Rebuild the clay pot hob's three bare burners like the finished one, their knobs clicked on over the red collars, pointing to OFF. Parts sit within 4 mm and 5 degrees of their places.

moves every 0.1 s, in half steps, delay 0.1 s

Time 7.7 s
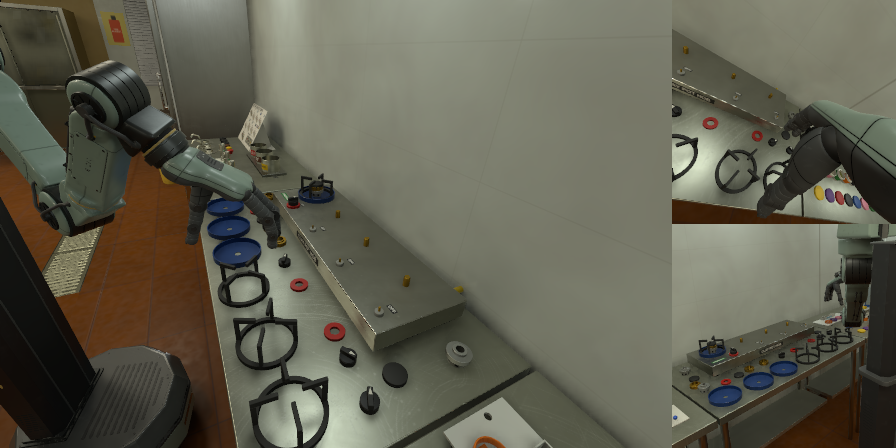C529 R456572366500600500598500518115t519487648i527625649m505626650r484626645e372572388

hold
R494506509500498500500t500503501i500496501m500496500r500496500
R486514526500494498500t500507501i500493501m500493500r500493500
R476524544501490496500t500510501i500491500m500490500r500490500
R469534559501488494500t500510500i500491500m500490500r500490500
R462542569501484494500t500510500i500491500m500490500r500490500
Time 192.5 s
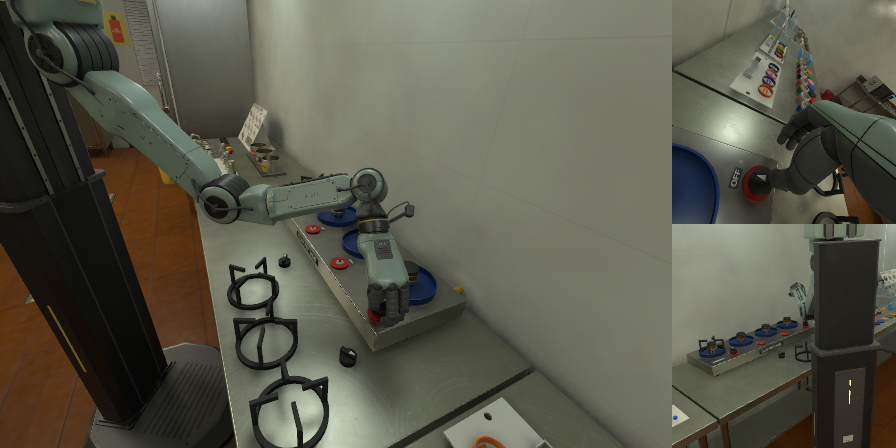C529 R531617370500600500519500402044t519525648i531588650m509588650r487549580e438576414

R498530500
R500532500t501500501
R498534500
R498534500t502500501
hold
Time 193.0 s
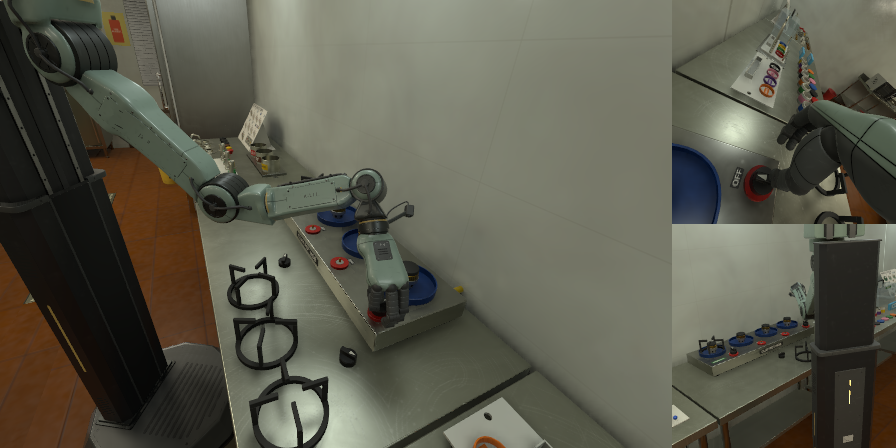C529 R531617370501600502519501402043t518525648i531588650m509588650r487549580e438576414

hold
R498540500t503499501
R498544500
R498546500t503499502
R498546502
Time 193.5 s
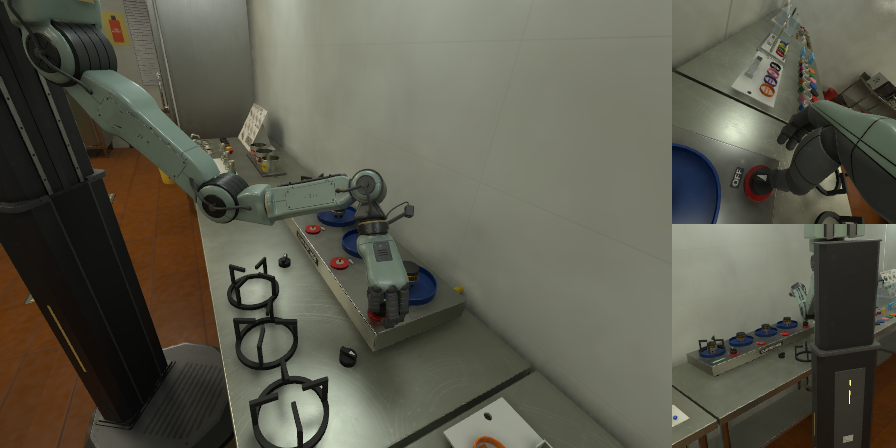C529 R531618370502600503520502402044t518525648i531588650m509588650r487549580e438576413

Rt503500502
R498548502t504500501
hold
hold
R498530502t504496501i500503500m500503500
R494512501492500505500t505493501i500505500m500505500
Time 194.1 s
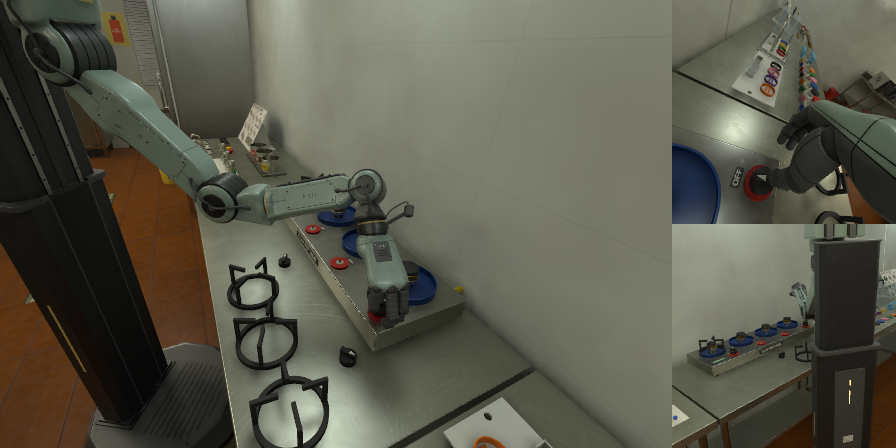C529 R531618370502600503520503402043t519525649i531588650m509588650r487549580e438576413

R477498492492492503500t503491500
R456490484494484501500t502491500
R440510475496480500500t499494500
R435540471498480500500t497501500
R443558473498480500500t497503499
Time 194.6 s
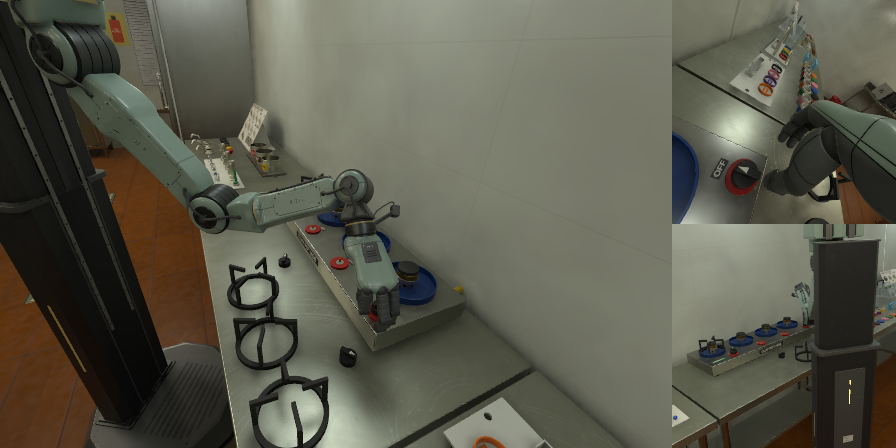C529 R521619366500600501531501405058t523516649i531593650m509593650r487549580e425587412

R456558478498484500500
R471550486500490500500
R479538492500494500500t499501500
R488524495
R494514499500498500500
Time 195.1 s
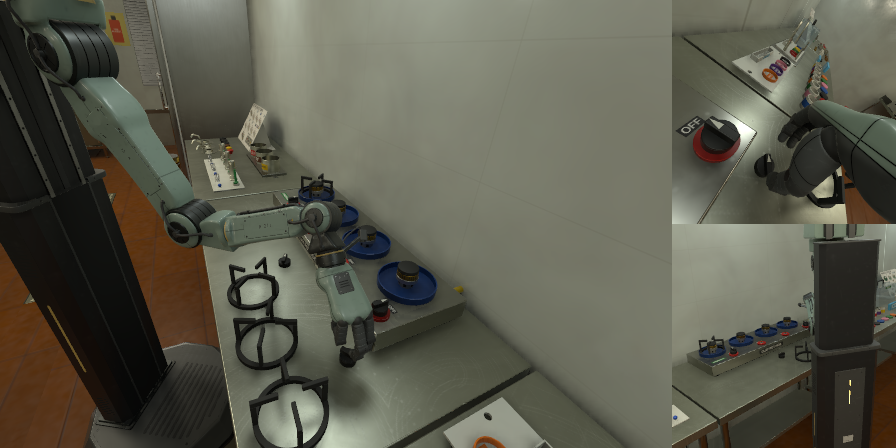C529 R511632361500600500542500409054t520519649i531593650m509593650r487549580e414593412

R500506498
hold
hold
hold
R504510504
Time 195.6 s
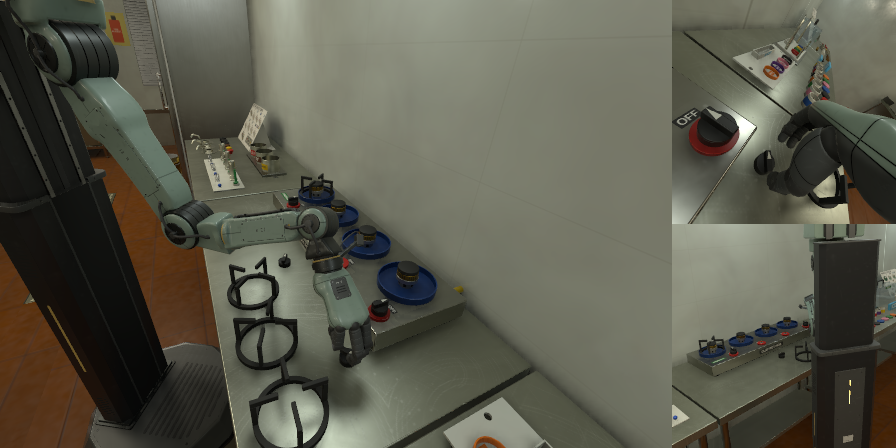C529 R511633361500600500543500410054t520520649i531593650m509593650r487549580e414594412

R508520503
R508530503
R506536503
R502536502
R500528500t500501500i500498500m500498500
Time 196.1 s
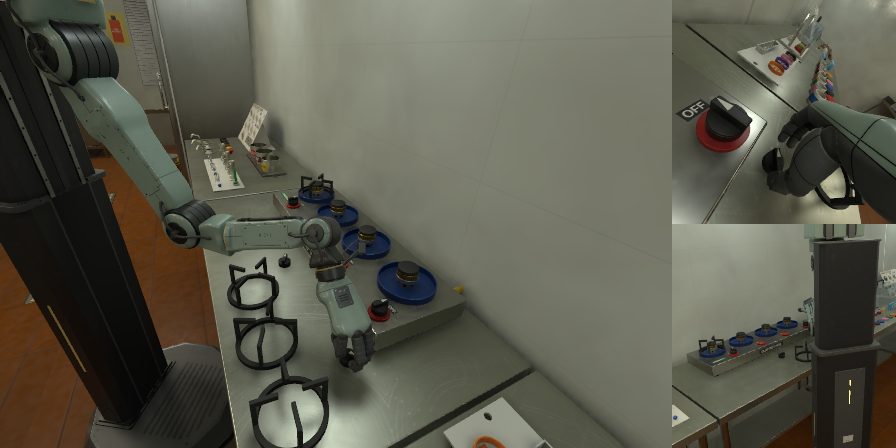C529 R513642362500600500543500410054t520520649i531593650m509593650r487549580e414593412

R498520500t500505500i500495500m500495500
R498516500i500495500
R500512500t500504500i500495500m500495500
R500508500t500504500i500495500m500495500
Ri500494500m500495500
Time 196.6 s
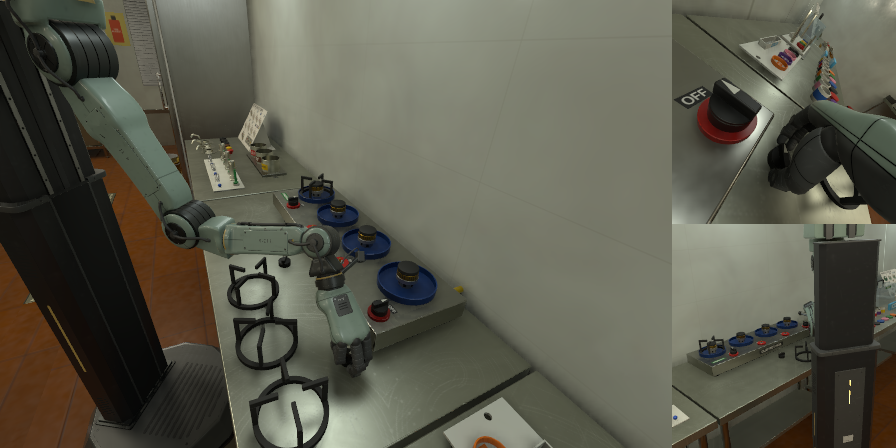C529 R513646362500600500543500410041t520525649i531585650m509586650r487549580e414594413

Rt500504500i500494500m500495500
Rt500504500i500494500m500495500
R500500500t500499500i500499500m500495500
Rt500506499i500496499m499498499
Rt502521495i499491497m499493497r500500497
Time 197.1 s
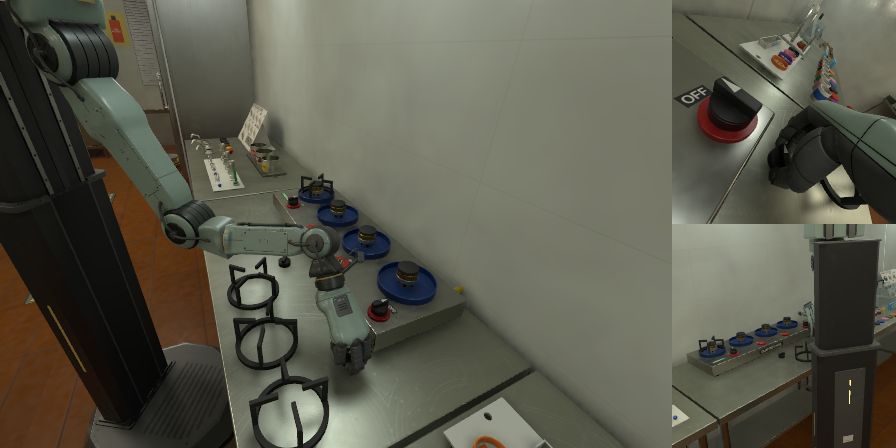C529 R513646362500600500543500410034t520526649i531580650m508580650r487549580e414594413

Rt502527493i498488497m499490496
Ri498488496r500500496
Ri498486496m500489496r500500497
Rr500500497
R500496500r500500497
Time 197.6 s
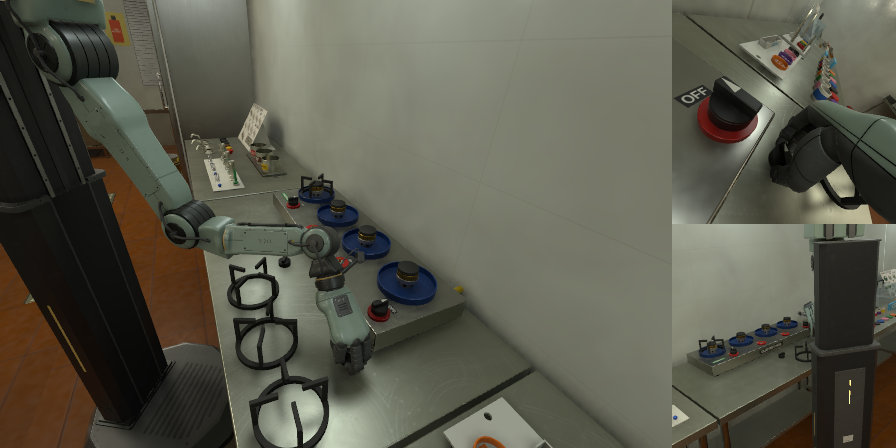C529 R513646362500600500543500410030t519530648i531579650m508579649r487549574e414594413

R500480500
R500460504r500501497
R500442518500492500500
R497430534500484500500r500501497
R497428554500478500500t503526493i498485496m500489496r500501497
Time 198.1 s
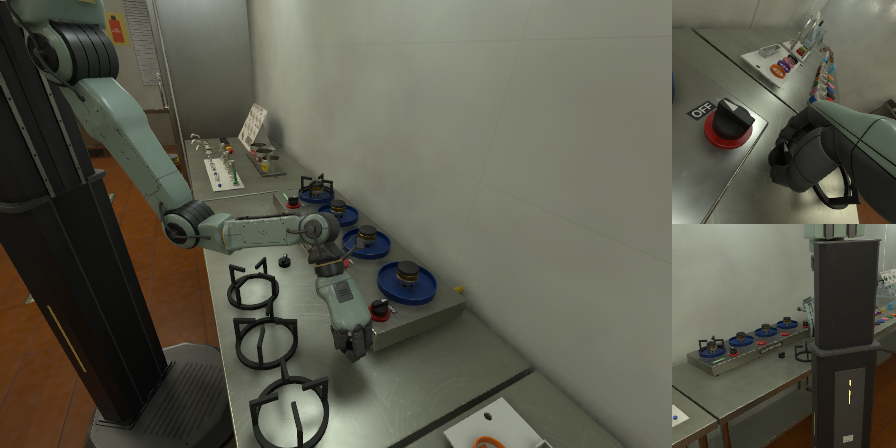C529 R512634366500600500548500412030t519530648i531579650m508579649r487550570e413594414

R496434571500470500500t504529491i498483495m499487495
R494446577500466500500t504532489i497482494m499485494r500501499
R495458579500466502500t504534488i497481494
R496472577502466502500t504533489
R496484577502464500500
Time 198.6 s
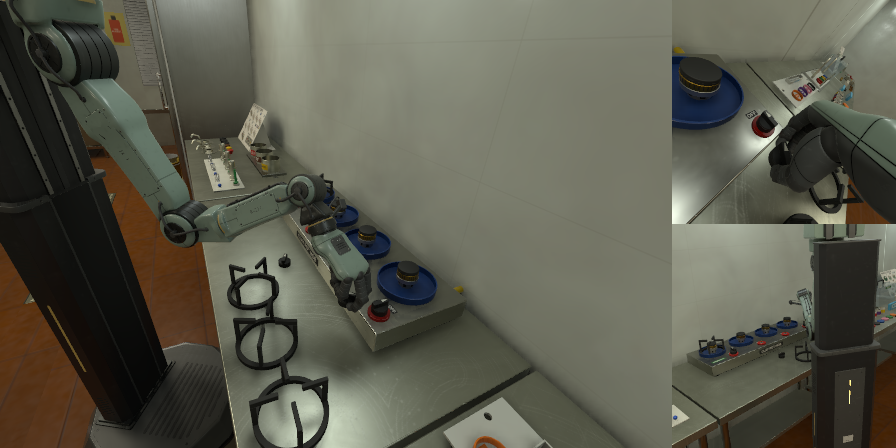C529 R511620386500600499572499431029t519531648i531579650m508579649r487551568e409597419

R494490577502464500500
R494490577500464502500
R494492577500464502500
R496494575502466500500
R496492575502466500500
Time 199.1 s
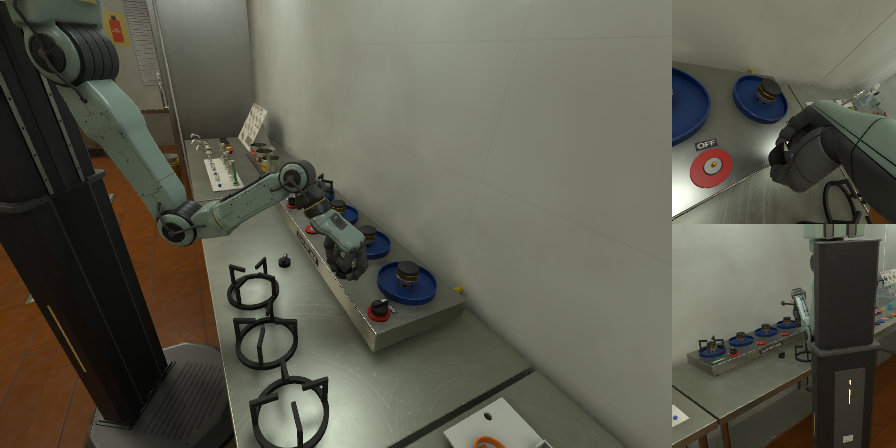C529 R510617407500600499591500459029t519531648i531579650m508579649r487551568e404599423

R496492573502466500500
R496494567502468500500
R497498558502472500500
R498504546502478500500t504530490i497482494m500487495
R499510532502484500500t504527492i498484495m500488496r499501499
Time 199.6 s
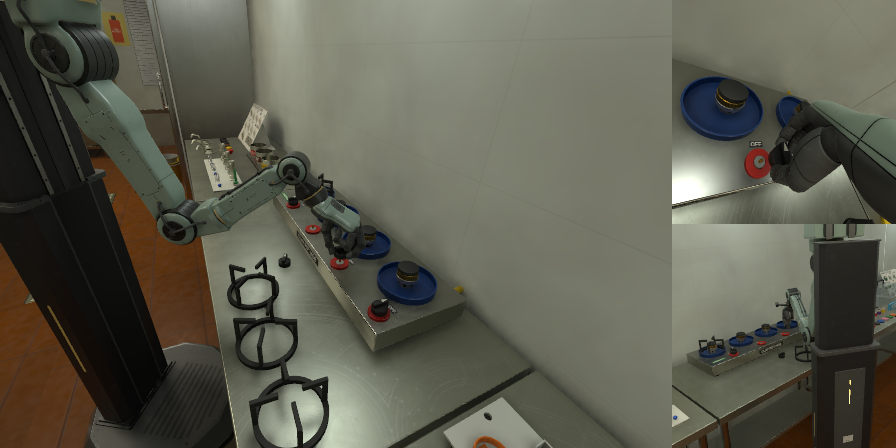C529 R509617425500600500599500487029t519531648i531579650m508579649r487551568e402600426

R498512518500492500500t503524494i498485496m500490497
R499510508500496500500t503523494
R500506504m500490496
hold
hold
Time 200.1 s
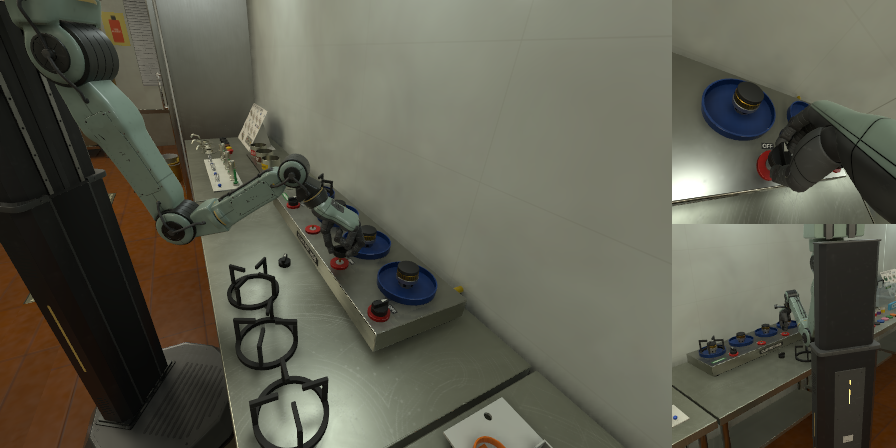C529 R509619427500600500600500490030t519530648i531579650m508579649r486552567e401600427

hold
R498502498504502500500
R498504498506504497500
R500506498504504498500
R500506498504504498500
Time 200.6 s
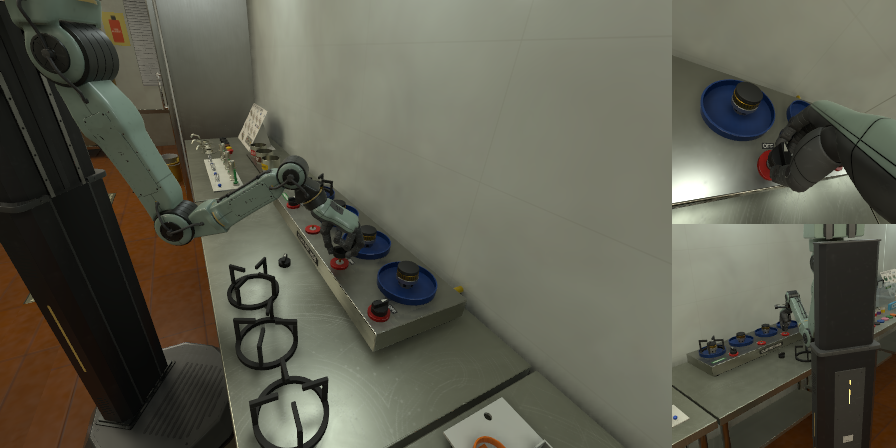C529 R509619427502600503599499488030t519530648i531579650m508579649r486552567e400601426

R500510498504504498500
R500514500
R498516502
R498516502
R500512500
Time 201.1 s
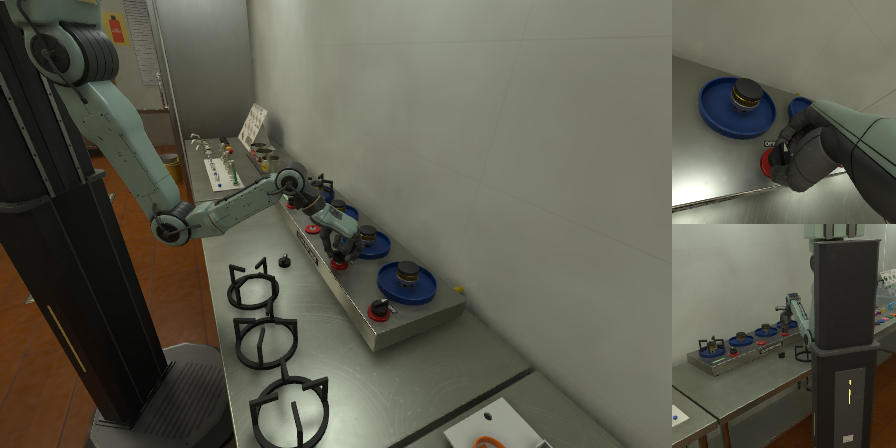C529 R508623427503600504599498486029t519530648i531579650m508579649r486552567e398602426

R500510500
R500506500
hold
hold
R500502500t502512497i499493498m500495498
R500504500t500499500i500499500m500499500
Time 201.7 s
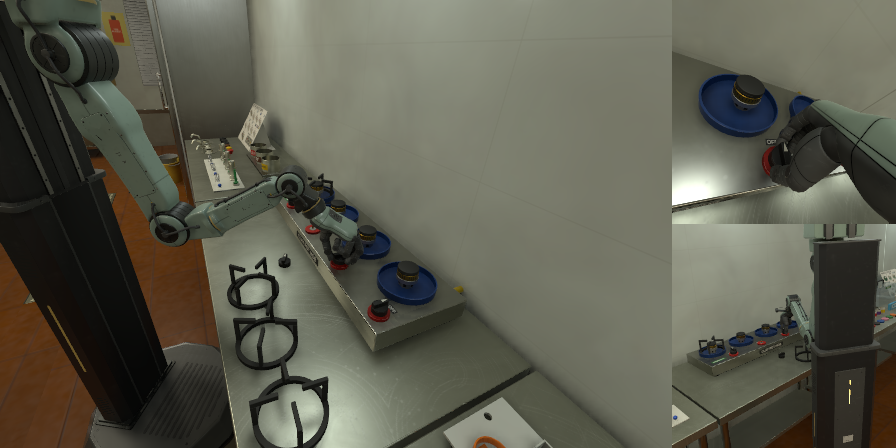C529 R509625427503600504599498486030t519530648i531579650m508579649r486552567e397602426

Ri500501500m500501500
hold
Rt500501500i500501500m500501500
Rt500499500i500501500m500501500
Rt500496500i500505500m500505500r500500501
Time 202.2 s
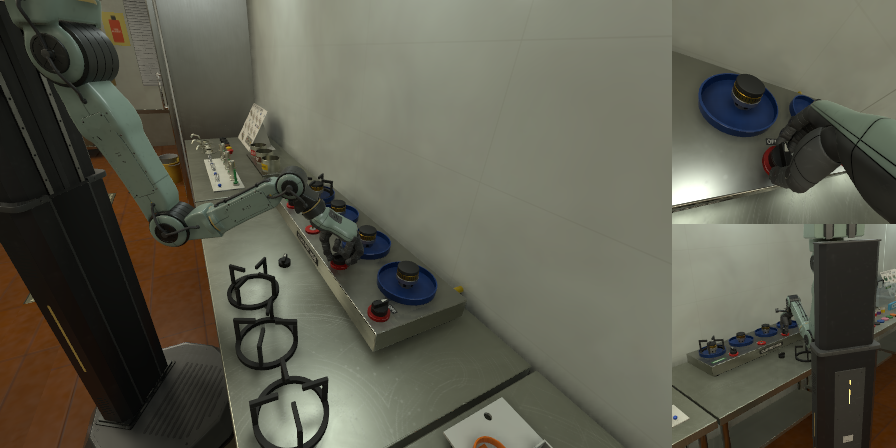C529 R509625427503600504599498486034t519528649i531581650m508581649r486552567e397602426

Rt500494500i500507500m500508500r500498505
Rt500497500i500505500m500506500r501496508
R500498500t501500500m500502500r501497508
R500486500r500499506
R500472500t500501500r500500505
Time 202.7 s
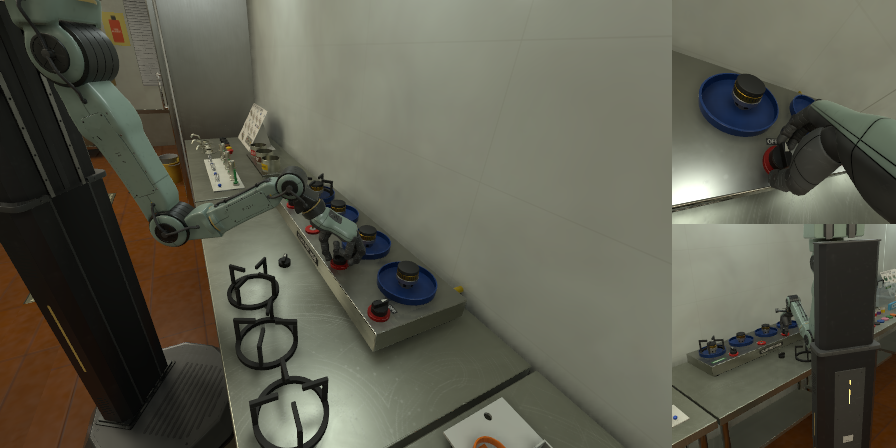C529 R508624427503600504599498486044t520524649i531588650m508588650r487548576e398602426

R500464500t500501500
R502462498
R518472494498500502500
R533484491496500502500
R535496491496500502500
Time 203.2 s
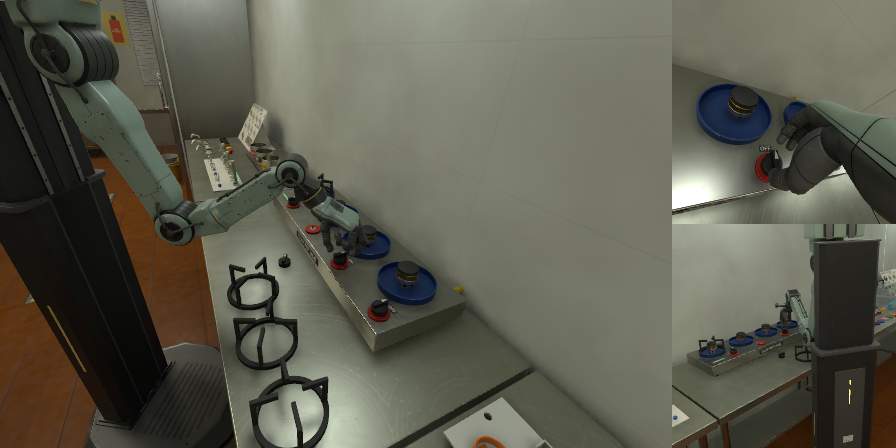C529 R511616426502600503599498486044t520525649i531588650m508588649r487548579e404599426

R531502491496500502500
R521502492496500502500
R512500495
R504502500498500500500
R500506500
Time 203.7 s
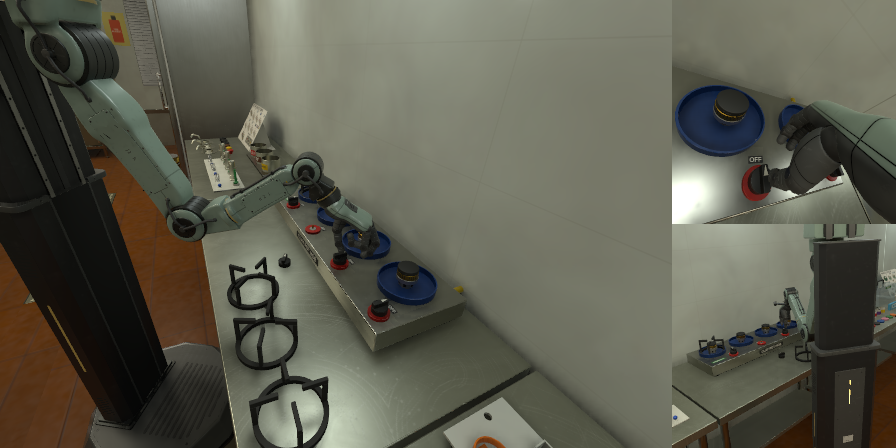C529 R517616424500600500599500486043t520525649i531588650m508588649r487548579e410597426

R500512500
R500516500
R498520500
R500526500
R500532500
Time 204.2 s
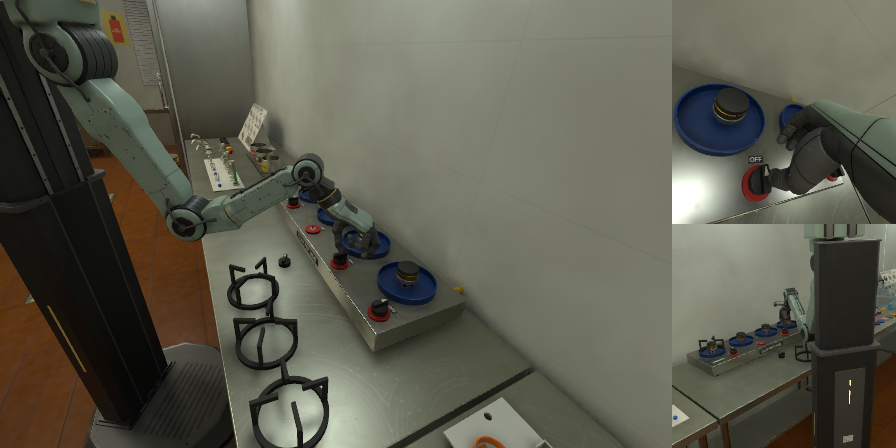C529 R517618424500600500599500487043t519525648i531588650m508588649r487548579e410597426

R500538500
R500540500
R498542500
Rt501500501
R500542500
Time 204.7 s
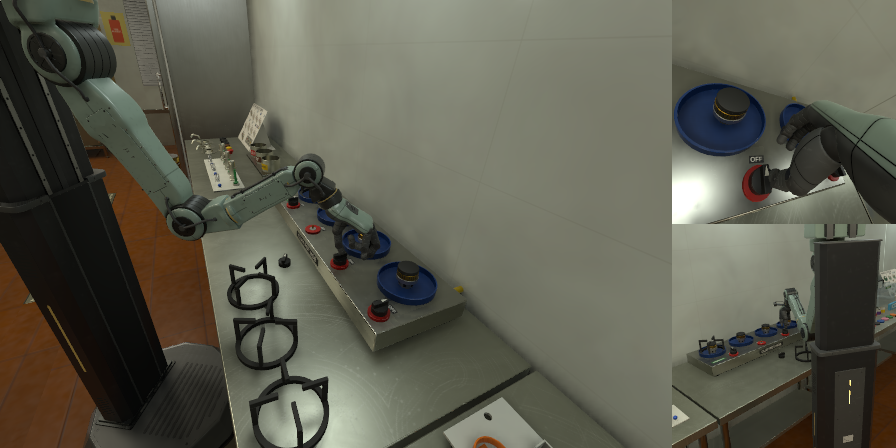C529 R517618424499600501599501487043t519525648i531588650m508588649r487548579e410597426

Rt501500502
hold
R498538500t501497502i500503500m500503501
R496522500t501494501i500505499m500505500
R492502503498496496500t501492501i500504500
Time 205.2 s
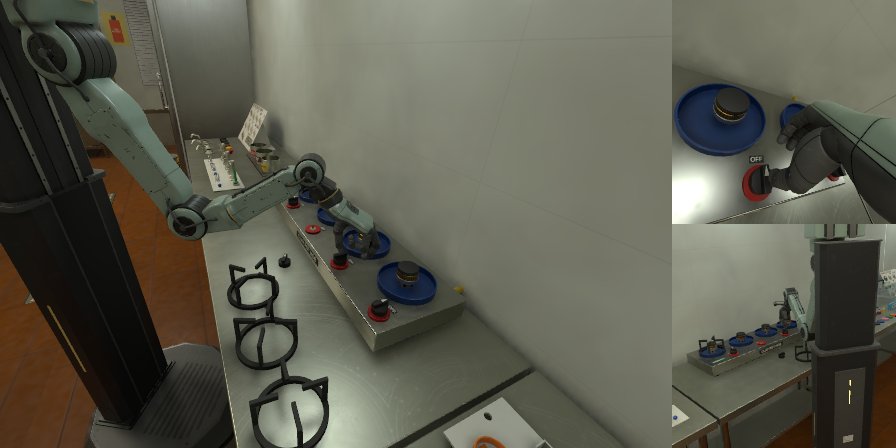C529 R517618424498600501599502487044t519526649i531589650m508589650r487548579e411597426

R473484512498486496500t501490501
R452470522500476496500t501492500m500501500
R436472530500470496500t500500499
R430488532500466498500
R433502534502464500500t499503499
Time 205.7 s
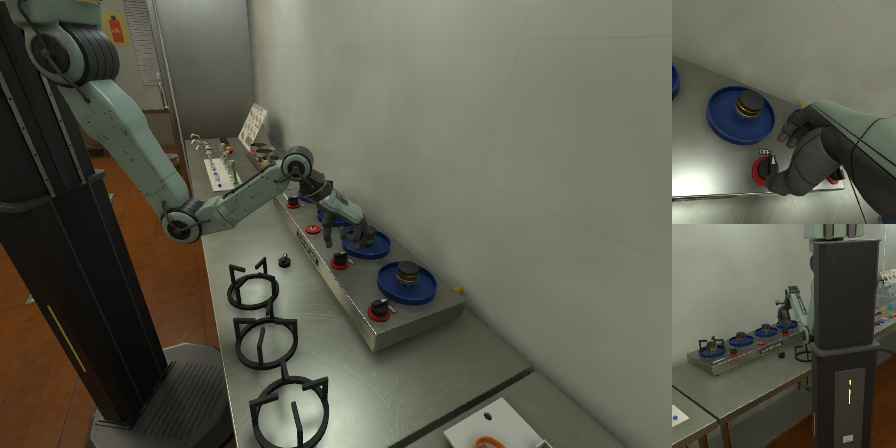C529 R506613429500600500600500506056t520518649i531592650m508593650r487548579e401600426

R435510534502462502500
R432518532500462502500
R430524532500464500500
R432528532502464500500
R434530530502462502500
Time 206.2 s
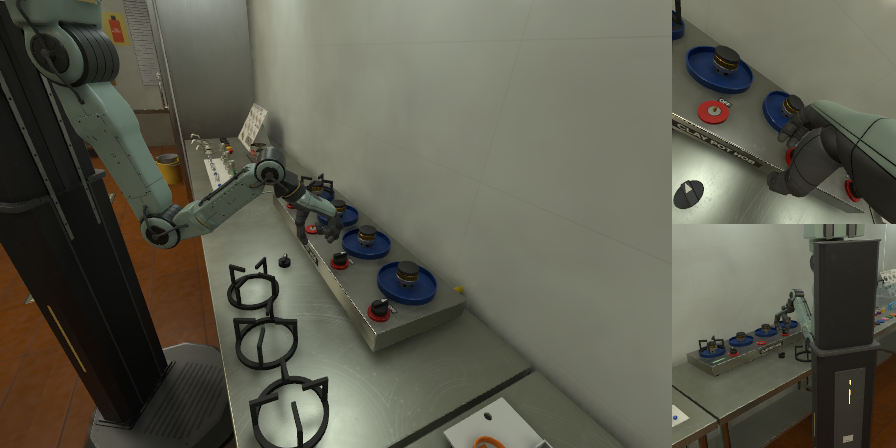C529 R486618440501600500590499543053t519520648i531592650m508593650r487548579e386605426

R438532529500462502500
R440534529500464502500
R442536527502468502500
R450538524502470502500
R463538517500476502500
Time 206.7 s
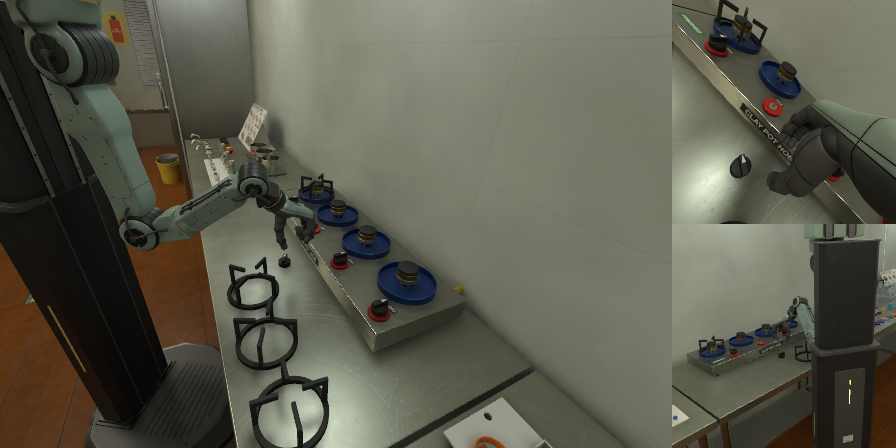C529 R471626447500600500573500568053t519520648i531592650m508593650r487548579e374606427

R475534512500486500500
R487526507500492500500
R494516503
R498508500
hold
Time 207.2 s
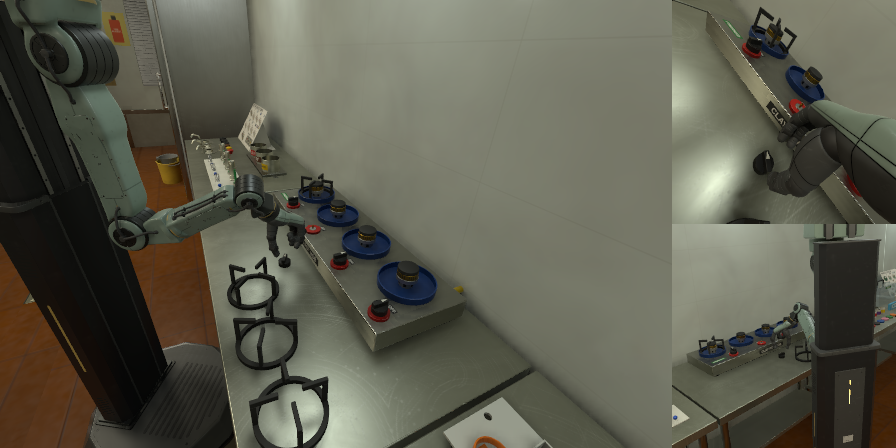C529 R466633449500600500566500575053t519520648i531592650m508593650r487548579e369607427

R500500500
hold
hold
R496508502
R492520505500498500500
R494530504
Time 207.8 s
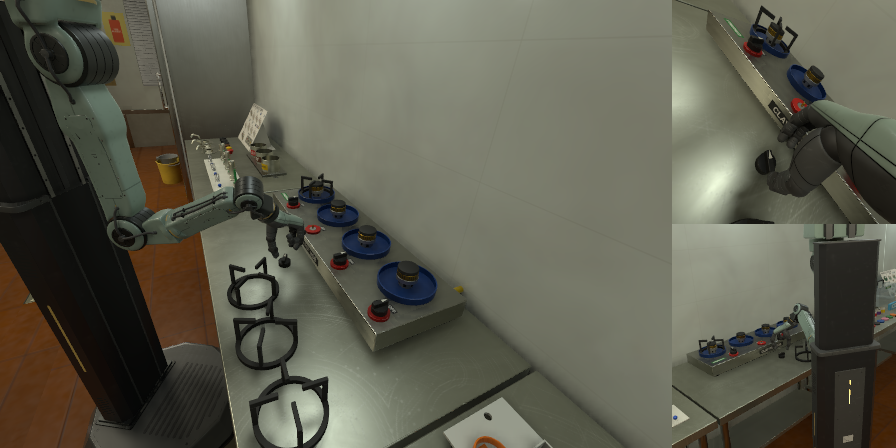C529 R465636450500600500565500576053t519520648i531592650m508593650r487548579e368607427

R496536504
R498534502
R498528500t500501500i500497499m500499500
R498522500t500504500i500494499m500495500
R500516500i500495500
